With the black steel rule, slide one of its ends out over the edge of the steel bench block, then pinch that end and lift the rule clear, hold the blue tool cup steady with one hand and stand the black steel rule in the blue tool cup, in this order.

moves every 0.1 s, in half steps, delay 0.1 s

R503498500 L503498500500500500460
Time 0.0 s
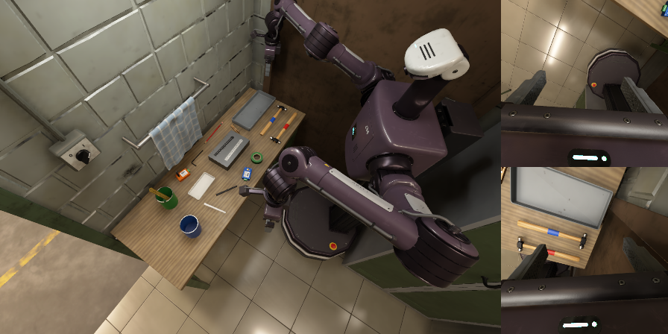C560 R529684502500600500518500598110e565609438 L522678310500600500518500598110e584599268

L501506506505500504460
L497518516511500509460e509510486
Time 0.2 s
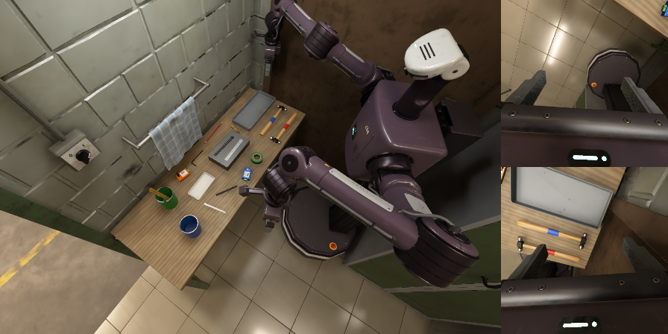C560 R529684502500600500518500598110e565609438 L522678311500600500518500598110e584599268

L492534532522500518500e518532466
R503500500 L486550548533500530460e517580436
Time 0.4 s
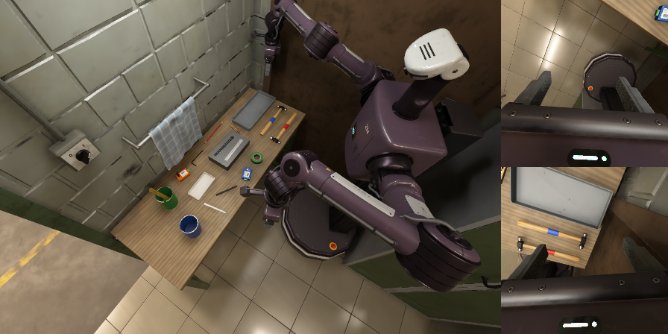C560 R529684502500600500518500598110e565609438 L521681313495600506518495598088e585600266

L483558558540500533460e515622422
L481558564545500534460
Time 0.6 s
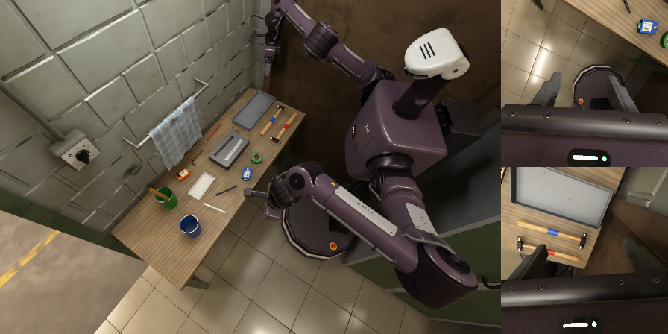C560 R529684503500600500518500598110e565609438 L519687319484597519519484597059e587608259

L480552562543498530460
L483542558539498525463
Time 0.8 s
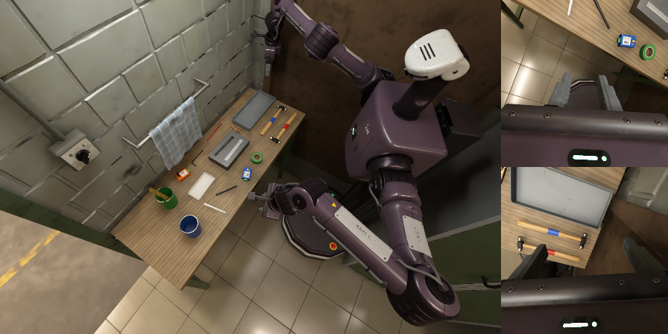C560 R529684502500600500518500598110e565609438 L518692324475592531521474594037e589624251

L483534558539498522500
L481534567543498520500
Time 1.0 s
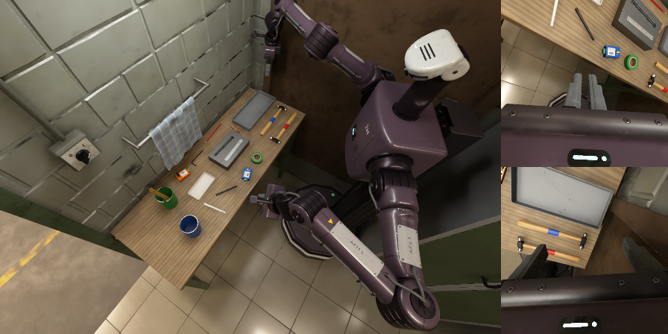C560 R529684502500600500518500598110e565609438 L515698332465581547524459588001e591640247

L475534575546496520500
L467528584550494515500e517616530
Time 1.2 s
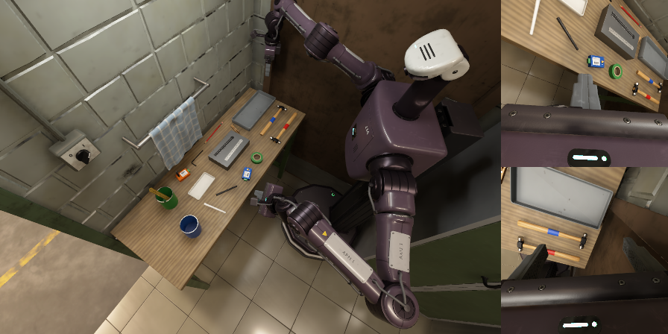C560 R529684502500600500518500598110e565609438 L513701338461573557526450582000e593659248

L461520595552492509500
L453512604547488503500
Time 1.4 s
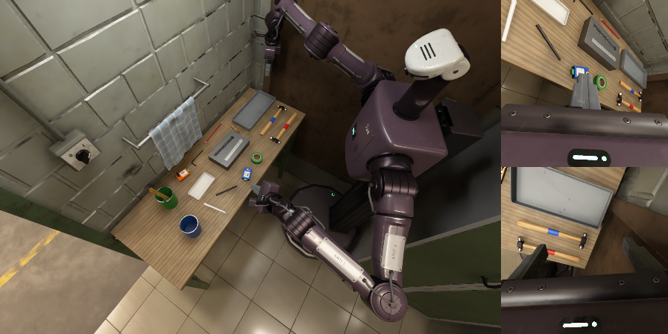C560 R529684502500600500518500598110e565609438 L509704347456559568527437573000e596672250

L449506606541486495500
L448502607534484487500
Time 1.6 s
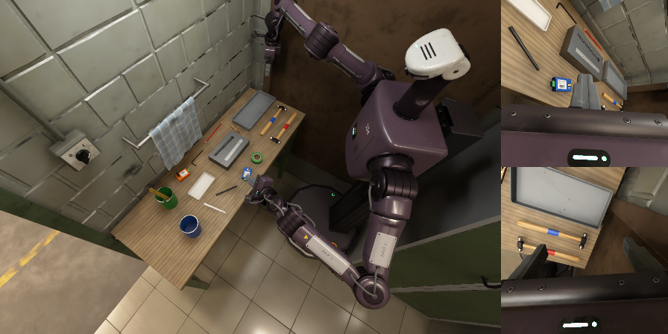C560 R529684502500600500518500598110e565609438 L502706361451542576524422558000e594684257

L448502607525482479500
L449506606514480473500
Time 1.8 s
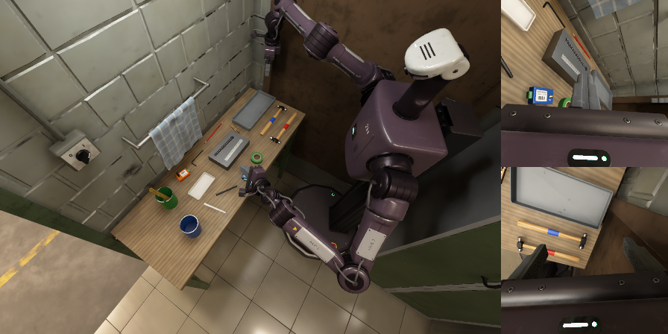C560 R529684502500600500518500598110e565609438 L496707373449536578515415550000e588695267

L449510603505478468500
L450516601500478466500
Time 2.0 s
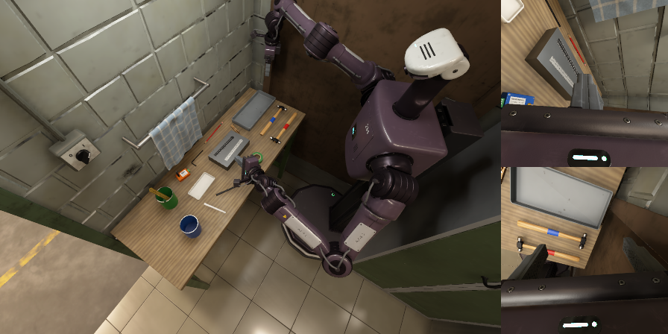C560 R529684502500600500518500598110e565609437 L490708385447539576502412547000e581702278

L450520601494476464500
L451526597489474463500
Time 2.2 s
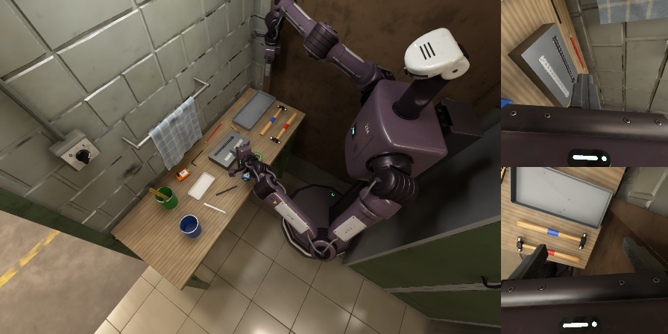C560 R529684502500600500518500598110e565609437 L486709393447544572491412547000e572704291

L455530592485476464500
L465540574487480471500
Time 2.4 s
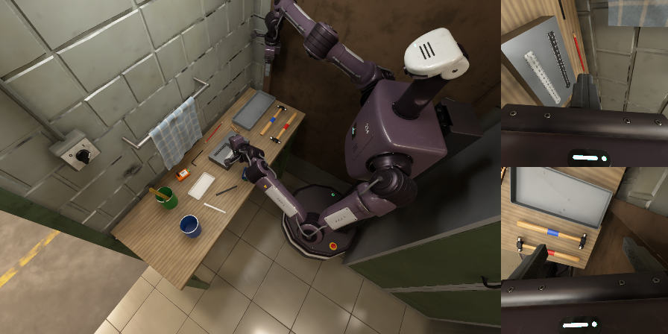C560 R529684503500600500518500598110e565609437 L479713407448557564470418549000e564704305

L475548552491484480500
L482558524
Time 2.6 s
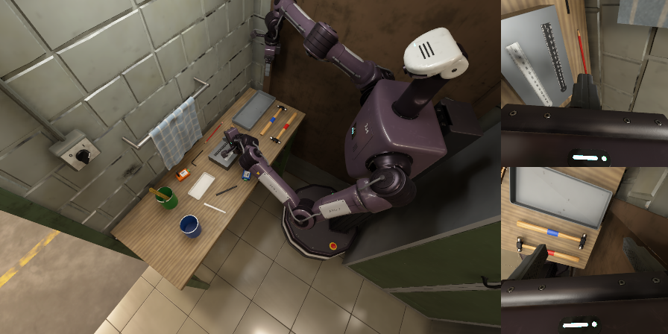C560 R529685503500600500518500598110e565609437 L475718415450565558459424550000e558701317

L488560508497496497500
L491552498
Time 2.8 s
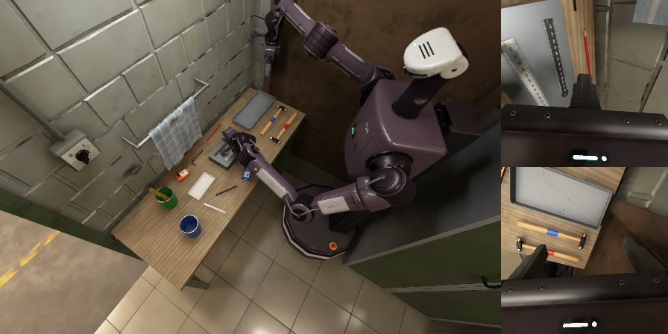C560 R529684503500600500518500598110e565609437 L474724418450567556456426550000e557700321

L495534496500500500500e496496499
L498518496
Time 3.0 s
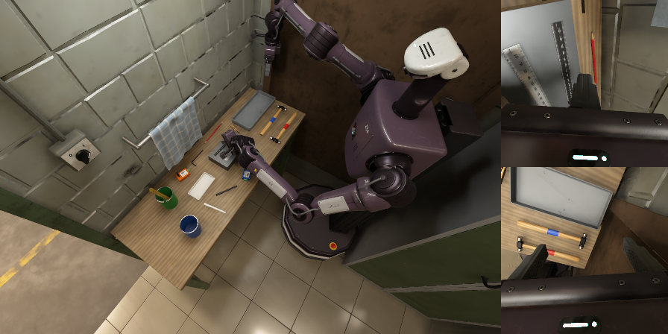C560 R529684502500600500518500598110e565609437 L473729419450567555455426550000e558700322

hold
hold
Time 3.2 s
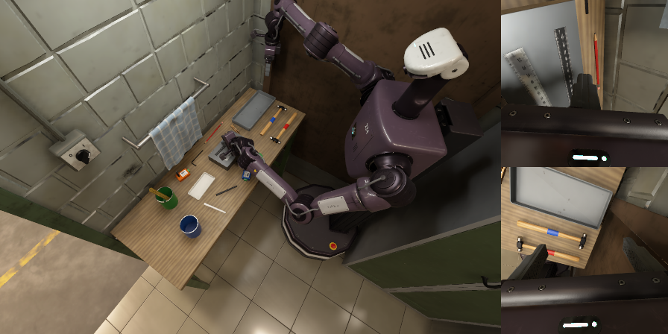C560 R529684503500600500518500598110e565609437 L473731419450567555455426550000e557700321

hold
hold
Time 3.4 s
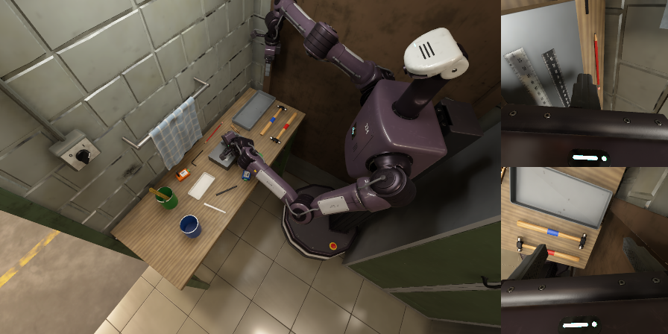C560 R529684503500600500518500598110e565609437 L473731418450567555456426550000e557700321

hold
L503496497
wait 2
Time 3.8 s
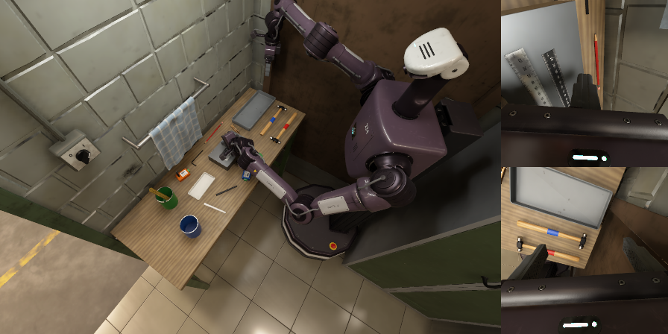C560 R529684503500600500518500598110e565609437 L473731418450567555455426550000e557700321

L503498497
hold
L504498498
L514500501500494500500
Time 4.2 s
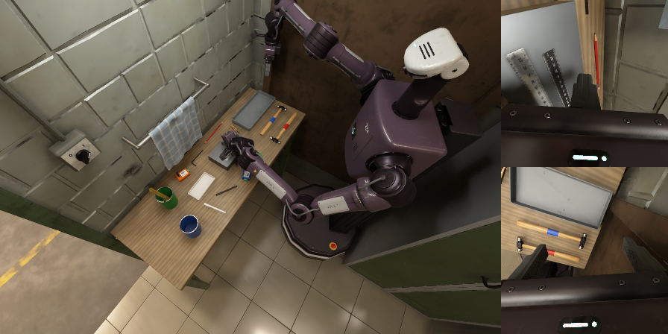C560 R529684503500600500518500598110e565609437 L473731418450567555455426550000e557700321

L526504503500490500500
L533506504500488500500
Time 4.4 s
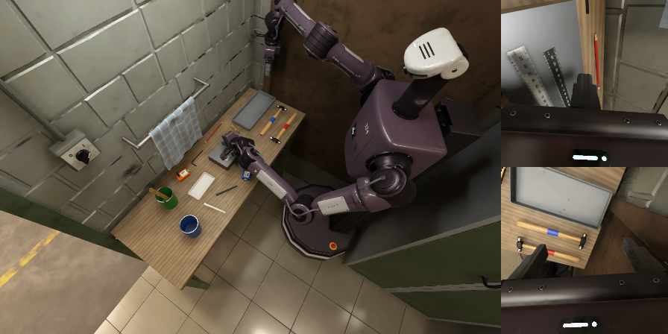C560 R529684503500600500518500598110e565609437 L473731418450567555455426550000e558701321

L533506504500488500500
L523502503502492501500
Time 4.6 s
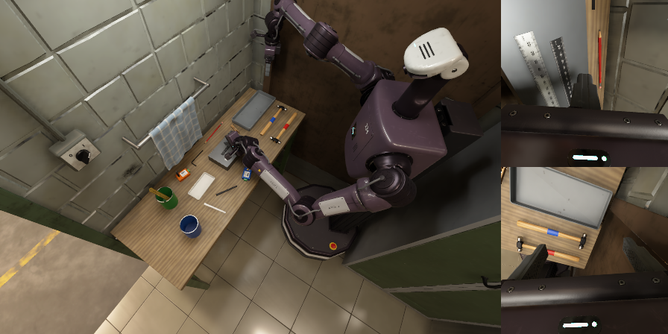C560 R529684503500600500518500598110e565609437 L477732419447567552452426547000e560703320

hold
hold
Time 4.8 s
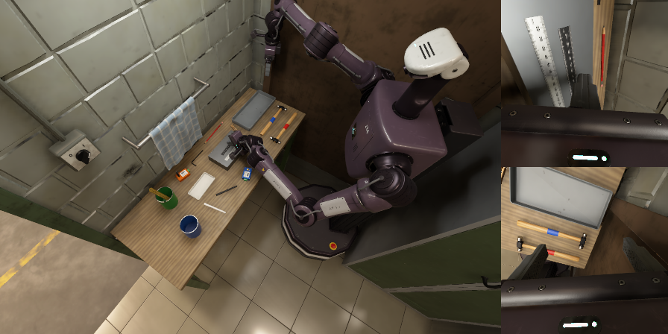C560 R529684503500600500518500598110e565609437 L480732420445567550451426546000e562704320

hold
hold
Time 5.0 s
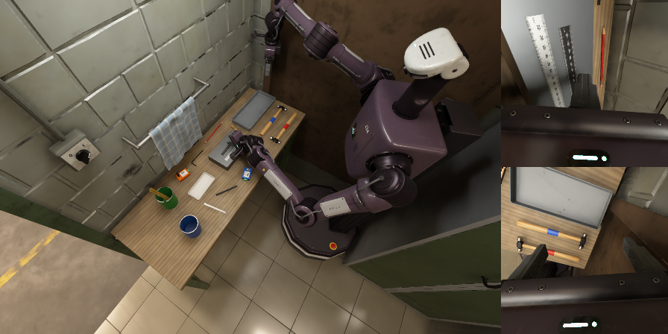C560 R529684503500600500518500598110e565609437 L480732420445567550451426545000e562704320

L501504498
L501510498
L503512497
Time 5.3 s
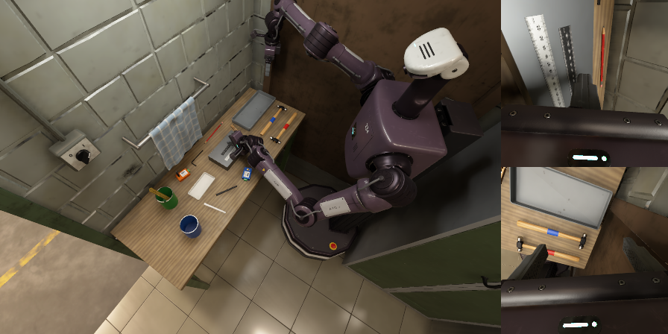C560 R529684503500600500518500598110e565609437 L480733420445567550451425545000e562704320

L503512497
L501514498
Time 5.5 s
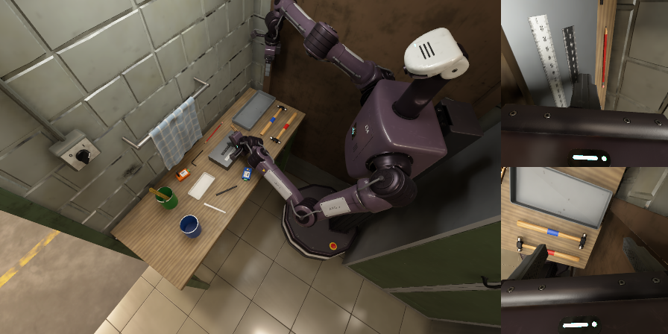C560 R529684503500600500518500598110e565609437 L480734420445567550451426545000e562704320

L500514497
L498508490
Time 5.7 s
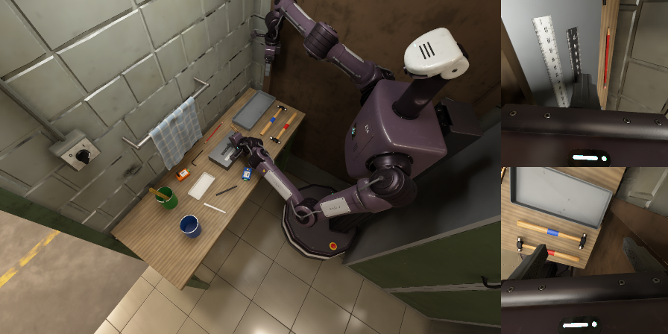C560 R529684503500600500518500598110e565609437 L480736420445567550451426545000e562704320

L492506481
L484506469
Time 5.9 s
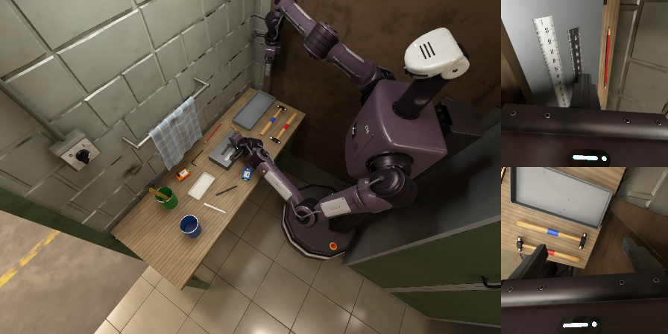C560 R529684503500600500518500598110e565609437 L479736420445566551452425545000e562704319

L478506461e490492487
L476506457e490492484
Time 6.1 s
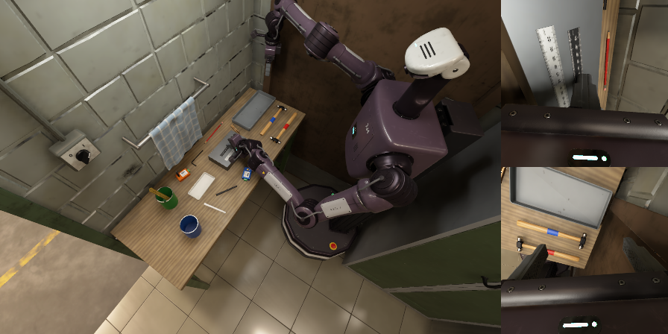C560 R529684503500600500518500598110e565609437 L478736417445566551452425545000e562704318

L476506457e491494485
L477506458
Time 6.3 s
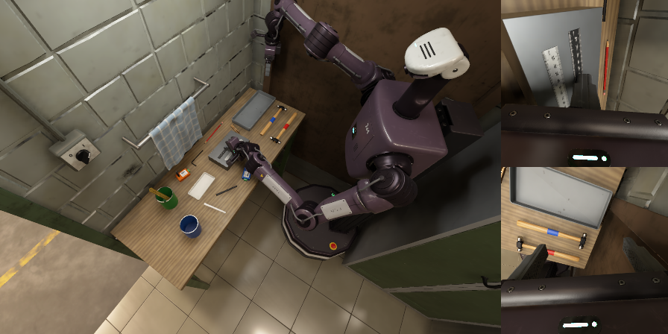C560 R529684503500600500518500598110e565609438 L475736413445566551452425545000e562704316

L477506458
L477506458
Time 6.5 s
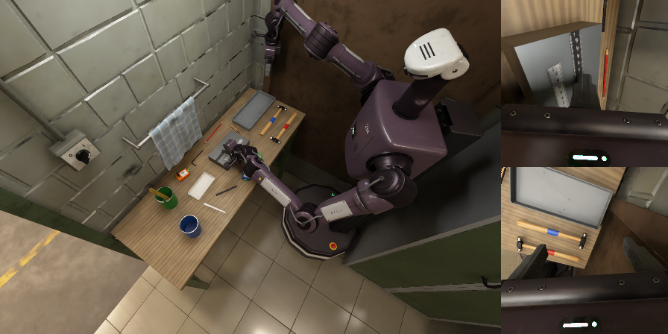C560 R529684503500600500518500598110e565609438 L473736409445566551452425545000e561703314

L477506458
L482506465
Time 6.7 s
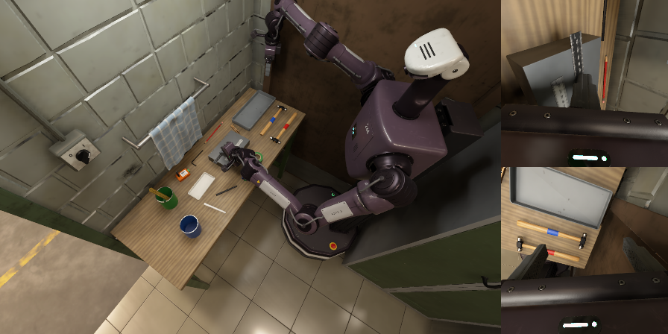C560 R529684503500600500518500598110e565609438 L470736406445566551452425545000e561703312

L489504473
L496494483
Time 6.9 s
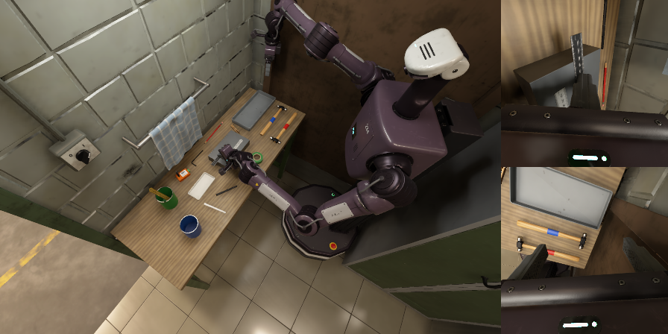C560 R529684503500600500518500598110e565609438 L468736402445566551452425545000e561703311

L500482487
L500474482507498501500
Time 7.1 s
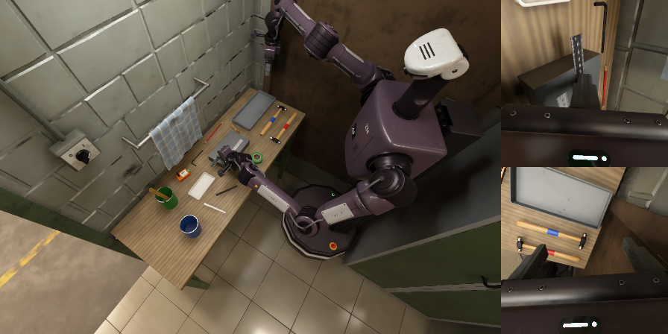C560 R529684503500600500518500598110e565609438 L468736400445567551451425545000e561703310

L500478469513496503500
L502490457519496502500e522508461
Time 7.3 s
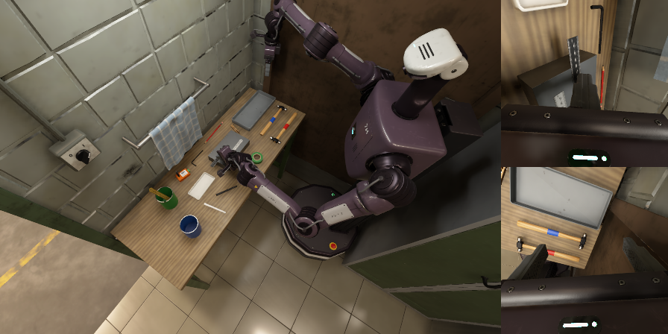C560 R529684503500600500518500598110e565609437 L467733399445565552451424543000e561703309

L499498450522496505530e526508459
L497508456517496504500e525510469
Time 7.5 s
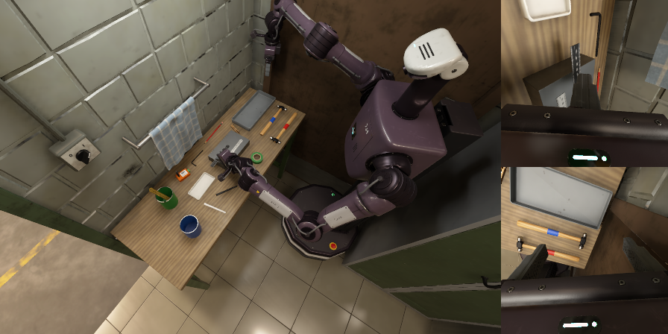C560 R529684503500600500518500598110e565609437 L468732395443561555451421538000e564704305

L497516469512496502500e516508484
L496520483
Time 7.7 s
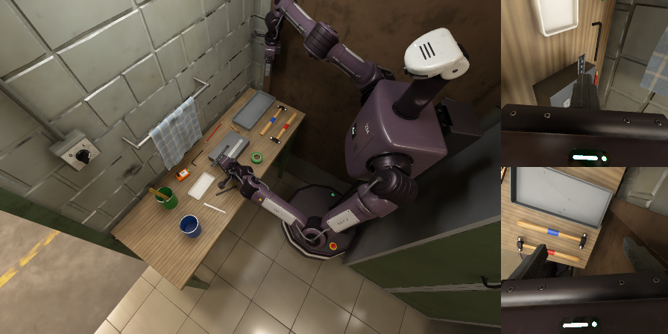C560 R529684502500600500518500598110e565609437 L467733389442557558452418531000e567705301

L498522490502500501500
L501512496
